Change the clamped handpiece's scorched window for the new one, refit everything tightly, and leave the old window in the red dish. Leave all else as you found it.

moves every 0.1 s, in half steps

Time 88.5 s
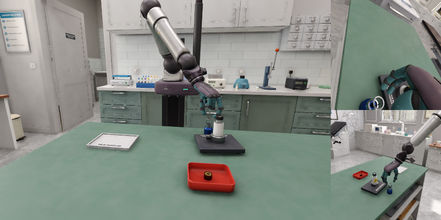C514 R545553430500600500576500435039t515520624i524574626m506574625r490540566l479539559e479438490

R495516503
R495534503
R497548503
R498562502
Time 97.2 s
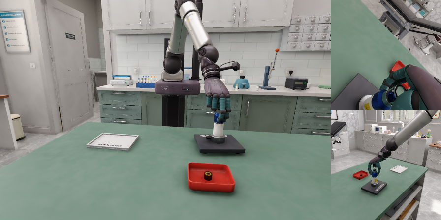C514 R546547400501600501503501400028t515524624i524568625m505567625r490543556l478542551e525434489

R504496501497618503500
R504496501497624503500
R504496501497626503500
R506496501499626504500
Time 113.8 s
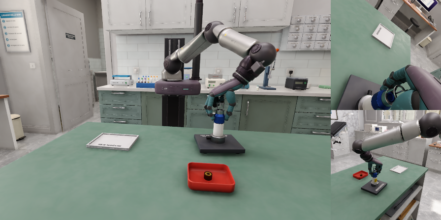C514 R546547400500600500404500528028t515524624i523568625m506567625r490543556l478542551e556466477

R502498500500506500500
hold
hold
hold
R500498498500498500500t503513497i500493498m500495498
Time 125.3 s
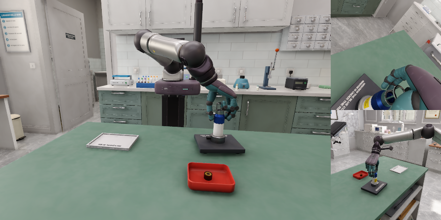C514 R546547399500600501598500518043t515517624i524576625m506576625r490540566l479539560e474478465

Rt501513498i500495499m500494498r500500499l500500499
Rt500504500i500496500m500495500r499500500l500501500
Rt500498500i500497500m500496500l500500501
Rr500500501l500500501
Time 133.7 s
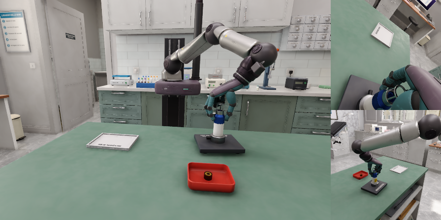C514 R546548399500600500404500528028t513525624i525568625m506569625r490543556l478542551e557467477

Rt500496500i500504500m500504500
Rt501491500i499508500m500508500r500499502l501499502
Rt502492500i499509500m500506500r500501504l500499503
Rt502496500i499504500r500499505l501498505
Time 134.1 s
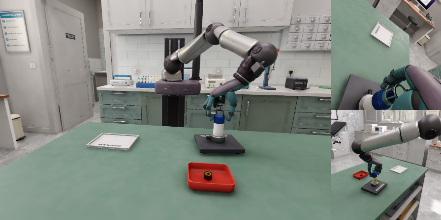C514 R546548400500600500404500529045t513517624i524577626m507577625r490541558l478541553e557468477

Rl500499503
R498492502r500500502l500500503
R498484502r500500502l500500502
R498466502r500500502
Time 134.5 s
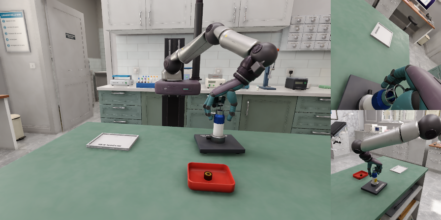C514 R546547400500600500404500529046t515516624i524577626m506577625r490541562l478540557e557467477

R497448503r500500502l501500501
R497426503r500500502l501500501
R497408503r500500502
R497396505500494500500l500500501
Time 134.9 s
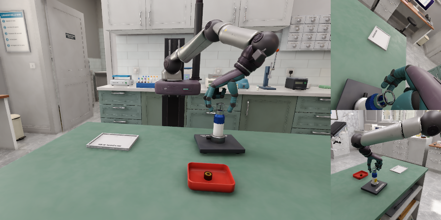C514 R546538400500600500404500529046t515516624i524577626m506577625r490540565l479540559e556463479

R496396511500482500500r500500501
R492406527500470500500
R486424548500462500500
R482444564500462500500
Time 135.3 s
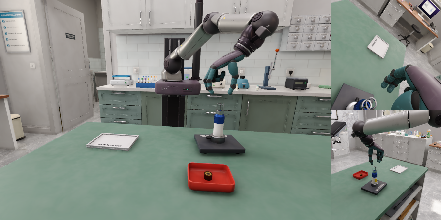C514 R545523402500600500401500517046t515516624i524577626m506577625r490540566l478540559e555453486

R480466571500464500500
R482482564500472500500
R485492550502480500500
R488496534500488500500
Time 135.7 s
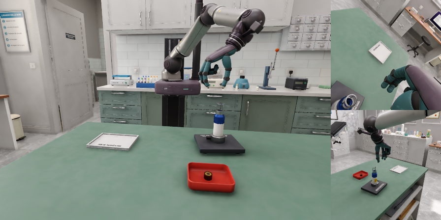C514 R543519412500600500400500500046t515516624i524577626m506577625r490540566l478540559e554441498

hold
hold
hold
hold
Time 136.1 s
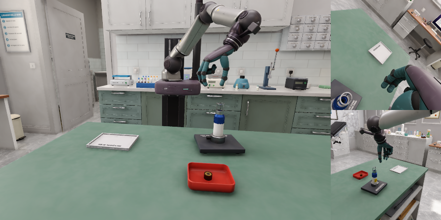C514 R542519414500600500400500498046t515516624i524577626m506577625r490540566l478540559e553439500

hold
hold
hold
hold
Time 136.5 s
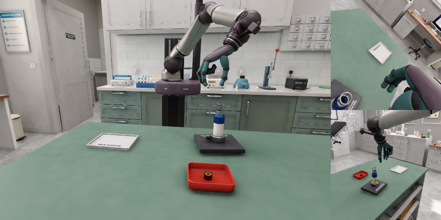C514 R542519414500600500400500498046t515516624i524577626m506577625r490540566l478540559e553439500

hold
hold
hold
hold
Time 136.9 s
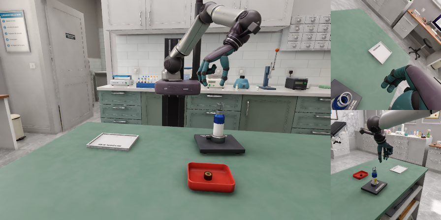C514 R542519414500600500400500498046t515516624i524577626m506577625r490540566l478540559e553439500

done
